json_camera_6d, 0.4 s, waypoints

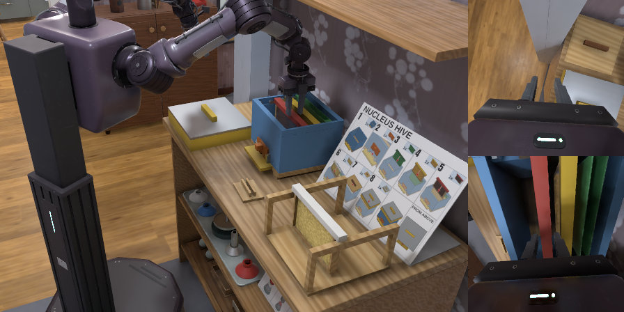R 200 -149 1565, -1 85 53, 94 -17 30, 31. L -126 -425 1932, 32 66 68, 57 44 -69, 34. Base. Camera 900, 1 -85 -53
{"right": {"position": [0.200, -0.149, 1.565], "rotation": [-0.342, -0.498, 0.797, 0.940, -0.169, 0.297], "gripper": 0.031}, "left": {"position": [-0.126, -0.425, 1.932], "rotation": [0.758, -0.609, 0.236, 0.570, 0.441, -0.694], "gripper": 0.034}, "base": [0.000, 0.000, 0.000]}

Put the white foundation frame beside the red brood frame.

{"right": {"position": [0.201, -0.136, 1.488], "rotation": [-0.348, -0.338, 0.874, 0.937, -0.151, 0.314], "gripper": 0.040}, "left": {"position": [-0.126, -0.425, 1.932], "rotation": [0.757, -0.609, 0.235, 0.570, 0.442, -0.693], "gripper": 0.034}, "base": [0.000, 0.000, 0.000]}
